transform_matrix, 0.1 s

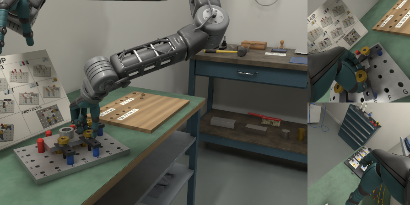R 634 -48 370, 0 0 -100, 100 0 0, 96, tips 15 -12 123, 21 106 124, 4 106 125, -13 107 122. L 418 8 84, 0 1 -100, 55 83 1, 41, tips 16 -19 124, 24 -74 125, 6 -75 125, -10 -40 64. Base. Camera 1220 391 471, -92 -21 -32, -22 97 1
right matrix: -0.001 1.000 0.000 0.634 1.000 0.001 -0.001 -0.048 -0.001 0.000 -1.000 0.370; gripper: 0.096; thumb: 0.015 -0.012 0.123; index: 0.021 0.106 0.124; middle: 0.004 0.106 0.125; ring: -0.013 0.107 0.122
left matrix: -0.835 0.551 0.002 0.418 0.551 0.834 0.005 0.008 0.001 0.005 -1.000 0.084; gripper: 0.041; thumb: 0.016 -0.019 0.124; index: 0.024 -0.074 0.125; middle: 0.006 -0.075 0.125; ring: -0.010 -0.040 0.064
base: 0.000 0.000 0.000

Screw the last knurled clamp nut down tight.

left matrix: -0.807 0.591 0.002 0.417 0.591 0.807 0.005 0.007 0.001 0.006 -1.000 0.096; index: 0.024 -0.075 0.125; ring: -0.010 -0.040 0.066
